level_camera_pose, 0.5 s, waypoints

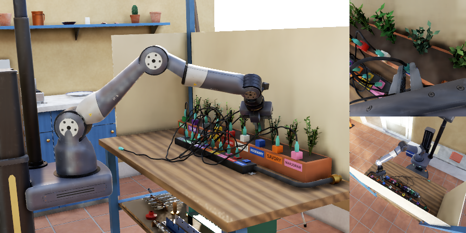R 308 350 1610, 25 75 62, 93 0 -37, 12. Base. Camera 505, -1 19 98, 100 4 0
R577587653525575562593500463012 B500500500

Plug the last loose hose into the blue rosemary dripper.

R578592655526571566593500464000
